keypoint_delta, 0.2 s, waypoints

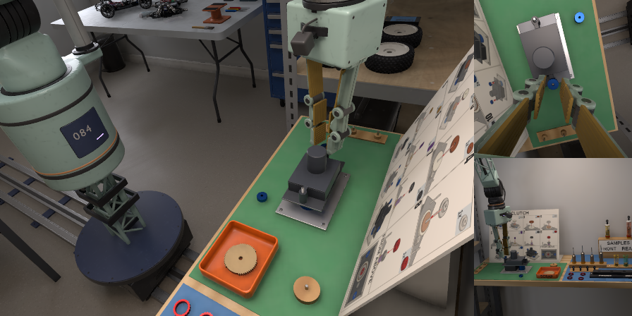R 117 371 469, -1 100 -3, -58 2 82, 29. Camera 475, -10 65 76, 99 15 0

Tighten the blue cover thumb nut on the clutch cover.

R500502500512501512488499488
